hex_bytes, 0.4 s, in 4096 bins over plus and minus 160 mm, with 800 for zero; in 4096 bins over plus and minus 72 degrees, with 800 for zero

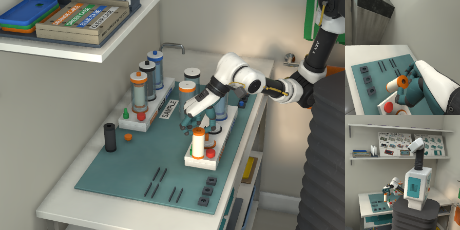R 67 915 1420, -2 100 -2, -95 -3 -31, 18, tips 17 24 107, 17 68 108, 7 45 63, -10 42 57, -21 41 52. Base. Camera 1889, 0 51 86, 100 1 0

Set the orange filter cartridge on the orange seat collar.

50863E7277F7804AC9F85800800800800800800800800800800800800800800800800800800
